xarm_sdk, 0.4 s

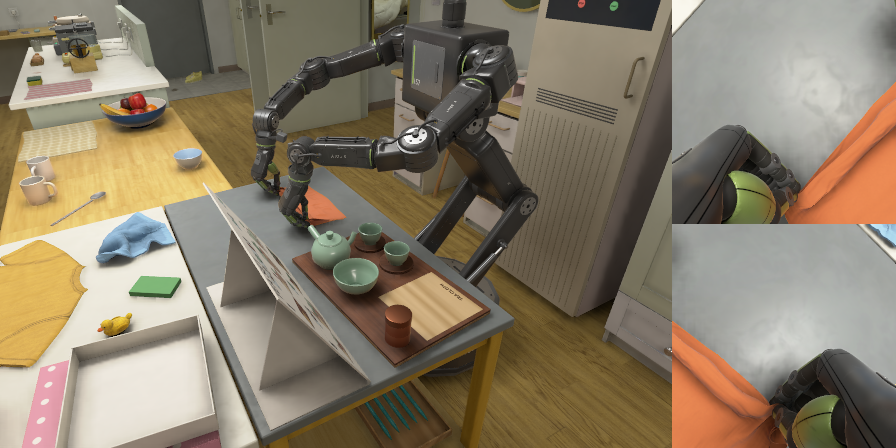R 555 -138 781, -46 -1 -89, 87 21 -45, 0, tips 18 50 119, 23 59 127, 4 44 124, -13 47 122, -28 49 109. L 543 81 780, -47 -2 -88, -88 13 47, 0, tips 16 -45 122, 22 -50 126, 4 -50 127, -12 -47 122, -28 -49 109. Base. Camera 894 1147 1444, -33 -79 -52, -91 41 -3
right.set_servo_cartesian([555.4, -138.1, 780.5, -153.0, -5.3, 101.2])
right.set_gripper_position(0)
right.move_thumb(17.8, 49.8, 119.2)
right.move_index(22.6, 58.7, 126.8)
right.move_middle(3.9, 43.7, 123.9)
right.move_ring(-12.7, 47.3, 121.8)
right.move_little(-27.7, 49.1, 109.3)
left.set_servo_cartesian([543.0, 80.8, 779.9, 152.2, -4.4, -96.2])
left.set_gripper_position(0)
left.move_thumb(16.0, -44.9, 122.3)
left.move_index(21.9, -50.0, 125.5)
left.move_middle(4.0, -49.6, 126.8)
left.move_ring(-12.3, -46.5, 121.5)
left.move_little(-27.9, -49.2, 109.4)
base.move(0.0, 0.0, 0.0)

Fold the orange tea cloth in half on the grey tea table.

right.set_servo_cartesian([563.2, -139.4, 777.6, -151.8, -5.1, 101.1])
right.move_thumb(20.9, 76.2, 102.1)
right.move_index(18.8, 30.1, 112.8)
right.move_middle(5.5, 34.8, 118.4)
left.set_servo_cartesian([551.6, 81.4, 777.5, 151.5, -4.7, -95.6])
left.move_thumb(21.9, -80.2, 98.4)
left.move_index(18.0, -25.3, 112.0)
left.move_middle(5.8, -35.0, 117.2)
left.move_little(-27.8, -49.2, 109.4)
base.move(0.1, 0.2, 0.0)
